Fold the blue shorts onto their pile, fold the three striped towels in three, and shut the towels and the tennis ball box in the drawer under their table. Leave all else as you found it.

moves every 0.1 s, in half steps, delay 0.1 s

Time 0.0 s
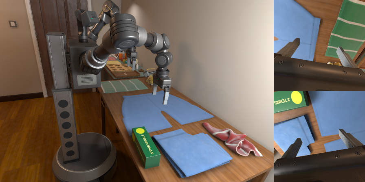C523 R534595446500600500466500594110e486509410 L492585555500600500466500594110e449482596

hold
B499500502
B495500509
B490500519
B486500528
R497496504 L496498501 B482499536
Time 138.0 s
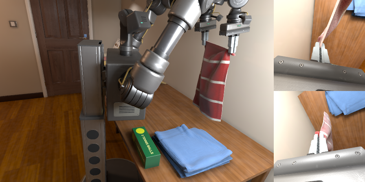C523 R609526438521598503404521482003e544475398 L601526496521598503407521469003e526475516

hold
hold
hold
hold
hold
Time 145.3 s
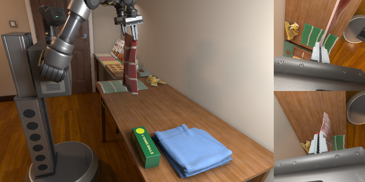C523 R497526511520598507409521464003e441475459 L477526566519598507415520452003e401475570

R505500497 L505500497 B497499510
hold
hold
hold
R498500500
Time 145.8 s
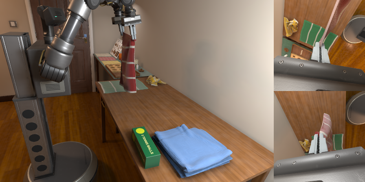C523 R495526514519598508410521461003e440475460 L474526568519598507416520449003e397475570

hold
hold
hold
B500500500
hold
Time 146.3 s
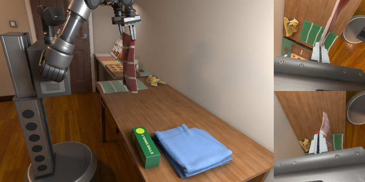C523 R495526514519598508410521461003e440475460 L474526569519598507416520449003e397475570

hold
hold
hold
hold
hold
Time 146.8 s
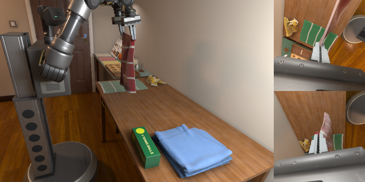C523 R495526514519598508410521461003e440475460 L474526569519598507416520449003e397475570

hold
hold
hold
hold
hold
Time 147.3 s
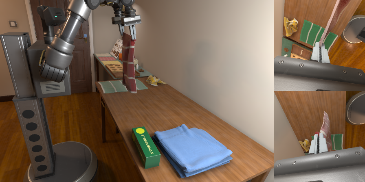C523 R495526514519598508410521461003e440475460 L474526569519598507416520449003e397475570

hold
hold
hold
hold
hold
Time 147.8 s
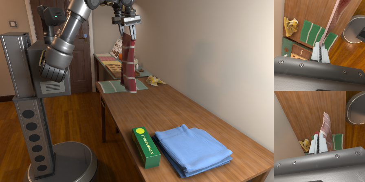C523 R495526514519598508410521461003e440475460 L474526569519598507416520449003e397475570

hold
hold
hold
hold
hold
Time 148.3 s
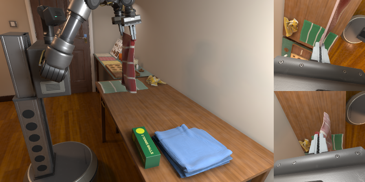C523 R495526514519598508410521461003e440475460 L474526569519598507416520449003e397475570

hold
hold
R518502499501500496500 L516502499503500496500
R539504498504498490500 L537504496504500490500
R561510496506498487500 L560510494506500487500
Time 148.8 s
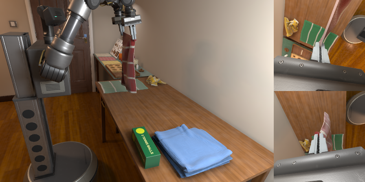C523 R497526514521597508411523461003e442476460 L476526568521597508417522449003e399476570

R576514496509498483500 L574512494509500483500
R582516497509498481500 L578514496509500481500
R579514501507498481500 L575516500507500481500
R573516510507498481500 L572516508507500479500
R570518516507500479500 L571518514509500479500
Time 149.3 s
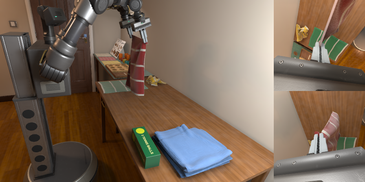C523 R517530513535592515416538461003e453481455 L495530567535593515421537451003e408482568

R572518518509500479500e544528491 L570518517509500479500
R572520520509498481500 L570520519509500481500
R569522521509498481500 L567522523509500481500e535534522
R567524527509500481500 L565526527509500479500
R564526531509500479500e540536504 L564526531507500479500
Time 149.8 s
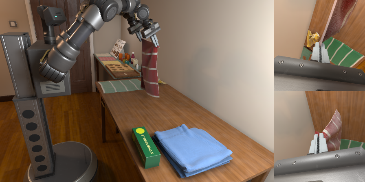C523 R535535517549585521423553464003e461487455 L512535571549585521428552454003e416488569

R564530531507500479500e541540507 L564528531507500481500
R564532529509500481500 L566532529509500481500e533540522
R563532526509500481500 L562532528509500481500e533542524
R549526522507500485500 L550526526507500485500
R531518519504500488500 L533518520506500489500
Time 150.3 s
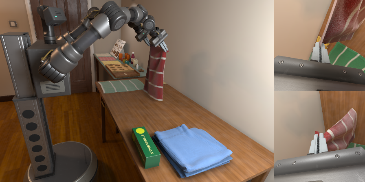C523 R554544525563573527434569468003e472498458 L531544579563573526439568459003e426500575

R515508510503500492500 L515508508503500492500
hold
hold
hold
L500500502
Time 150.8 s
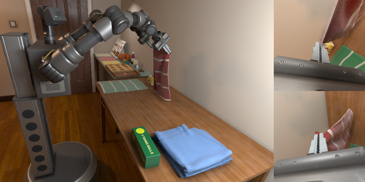C523 R557546527566570528437572470003e473500458 L534546581566570528442571460003e427501576

hold
hold
hold
hold
hold
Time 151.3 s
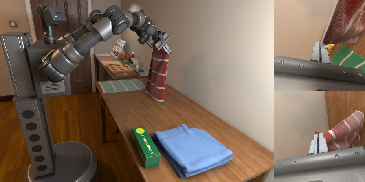C523 R557546527566570528437572470003e473500458 L534546581566570528442571460003e427501576

hold
hold
R498500500 L498500498
R489512494499502504500 L489512494499500504500
R477526490496502510500 L477526490497500508500
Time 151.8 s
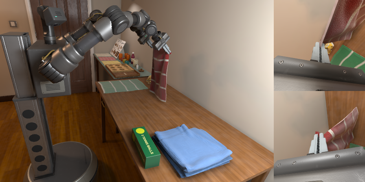C523 R556546527566570528437572470003e473500458 L534546581566570528442571460003e427501576

R464542484494500513500 L464540484494500513500
R453550480491500517500 L453550480493500517500
R447552477491500519500 L447552477493500519500
R445550475493500519500 L445550475491500519500
R443546475493500519500 L445546475491500519500
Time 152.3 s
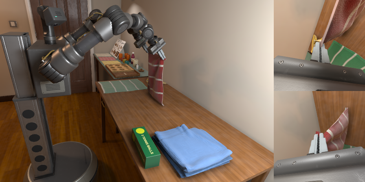C523 R546557523557579523429562466003e474500454 L524557577557579524434561457003e426500580

R442544472491500519500e499496482 L441546474491500519500
R442544472491500519500e499494484 L439544474491500519500
R441544474493500519500e503498482 L439542476491500519500
R441544474493500519500 L441544474493500517500
R443546475491500517500 L443546475493500517500
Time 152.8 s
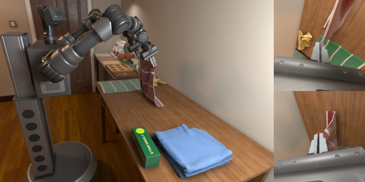C523 R531569516543588518420547463003e475499448 L508569570543588518425546453003e423499585

R443546475492500515500 L443546475493500517500
R445546477493500515500 L445546477493500515500
R445548475493500515500 L445548477494500513500
R445548475494500513500 L445550475494500513500
R445548475494500513500 L445548475494500513500
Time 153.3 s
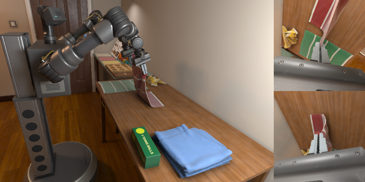C523 R516581510531594513414534461003e477502444 L493581564531594513420534451003e423502590

R447550475494500513500e508512489 L447548475493500515500
R447548477494500513500e510512491 L447548477493500515500e506516511
R447548477493500515500e511516492 L447550477494502513500e506516511
R447548475495500515500e513520492 L447550477494502513500
R447552475494500513500 L447550475494500513500
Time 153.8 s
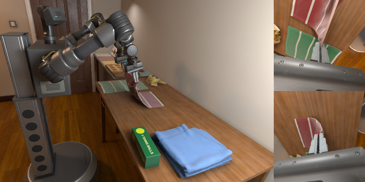C523 R502594504520598508411522459003e480506441 L479595558520598509416521450003e425506594

R449550478494500511500 L449548476494500511500
R449550478494500511500 L449550478494500511500
R449548478496500512500 L449550479494500511500
R449550478496500512500 L449550478494500511500
R451552478496500513500 L449550478494500511500
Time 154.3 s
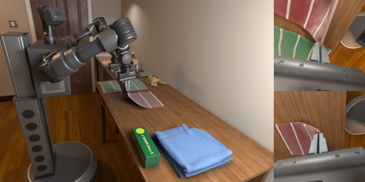C523 R486609498509600504409509459003e485514440 L464610552509600503414509449003e429515597

R453548478494500511500e513526508 L453548478496500512500
R460540481494500509500e509518510 L462540484496500510500
R472528487497500508500 L472530487497500508500
R485514493 L485514493
hold
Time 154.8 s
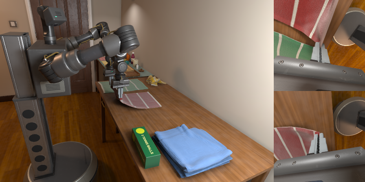C523 R476620493500600500409501458003e487519441 L453620547501600500414501449003e433521597

L498500500
hold
R500500500 L500500500498500502500
hold
R506498501498500502500 L506498503500500502500
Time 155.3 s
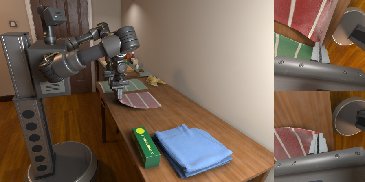C523 R476620493500600500409500459003e487519441 L453620547500600500414500449003e433522597

R515494505497502504500 L517494507500502502500
R527494510497504504500 L531492511497504504500
R536494514497506506500 L540494515497506506500
R542496517497506508500 L548496518497506508500e504498490
R544498517497506508500 L550498518497506508500e506500487
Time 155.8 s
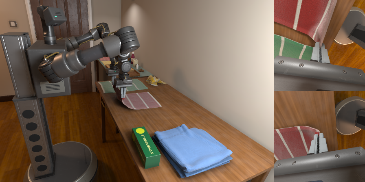C523 R482619495497600498408496462003e488520442 L460619549497600498412496452003e433522598

R544504515497504506500 L550502516497508506500
R544508513497504506500 L548508516497508506500
R544514515497504508500 L548514518497506508500
R542516515497502508500 L546518518497506508500
R540520515496502510500 L546520518497506508500
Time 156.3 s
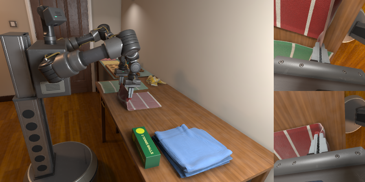C523 R495621500489599496407488465003e489525448 L475622554489599496410488458003e437526592

R539522512496504510500 L544520515497506508500
R537526512497504508500 L542526513496508510500
R537530512497502508500 L540532513496508510500
R535534512497502508500 L539534512495506507500
R531536511497502508500e504546535 L536536514495506507500
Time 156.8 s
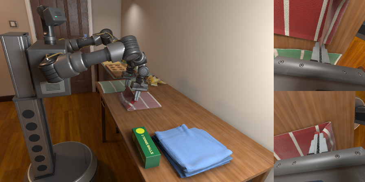C523 R505628503481598493407480468003e490531456 L485628557481598493409480463003e442533583

R525540508497504508500e504550535 L532540513497508508500
R523544506497504508500e500546538 L529544509497508508500e523566445
R519540505499502508500 L523540506497506506500e518566450
R513532506499502506500 L515534507497506504500
R507520505 L509520506
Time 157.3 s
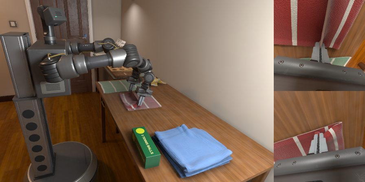C523 R511639505474596492408473471003e491544467 L494639560474596491409473470003e448550568

hold
hold
hold
hold
R494500497 L494500497500500502500
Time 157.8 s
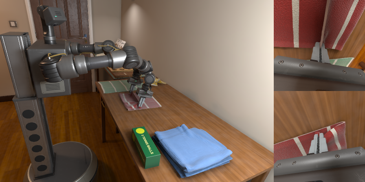C523 R512640505474596492408473471003e490545468 L494640560474596491408473471003e448551567

R489500494 L489500494
R487500494 L485500493
R487498494500498502500 L485500495
R487498496 L485500495
R488500496 L487500496
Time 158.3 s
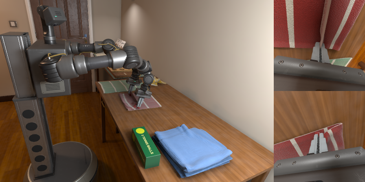C523 R509640504474596492409472470003e491544465 L491640559474596491409472471003e448549571

R492500497 L490498496
hold
hold
hold
R502498500500500498510 L502500502500498498510
R504498501501500496511 L504498503500498498512
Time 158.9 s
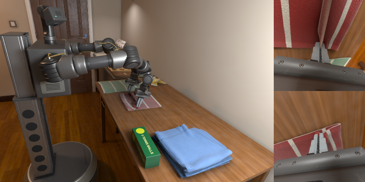C523 R508640503474596492409472470003e492544464 L490640559474596491409472470003e447548572

R504496503 L506496503500500498500
R506496503500500498508 L506496501501502496507
R506496503500500498500 L506496501
R506498503501500496500 L506496503502500498500
hold
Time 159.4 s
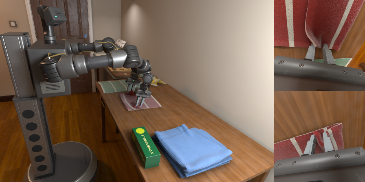C523 R509639504476597492408475470022e491543464 L491639559476597492408475470022e447547573

L500500500500500498500
L500500500
hold
hold
hold
R515480507504500490505 L515482505504500490506
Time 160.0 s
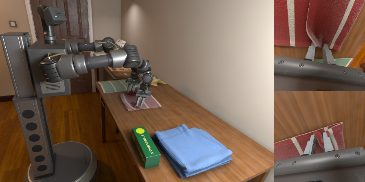C523 R510639504477597492408476470022e491543464 L491639559477597492408476470022e447547573

R532464515507500479506 L533466511507500479507
R543464519510500477500 L544464515508498477500e494478513
R547476520507498479500 L548476516507498479506
R555488523507498481500 L556488517507500483500
R557492525507500483500 L558492518507500483500
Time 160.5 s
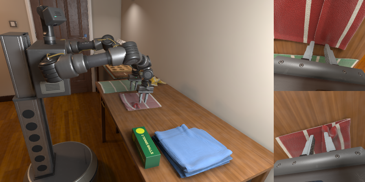C523 R519633508494600498405493468028e491538462 L501633562494600498405493468030e446543574

R536496514504500490500 L535496510
R513498504 L512498504
L500500500500500498500
hold
hold
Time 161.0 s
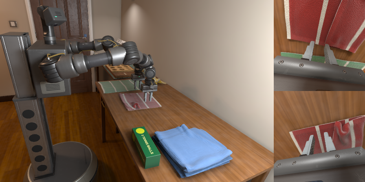C523 R526632511499600500405500468028e490539464 L508632564500600500405500468030e447544573

B501500500
B509500500
B524500500
B538500500
B544500501
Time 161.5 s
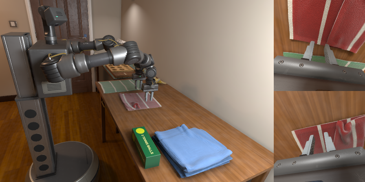C523 R529631512500600500405500468028e495539466 L511631565501600500405501468030e451544575

L506506503 B540500501
B528500500
R490490496500500498500 B512500500
hold
hold
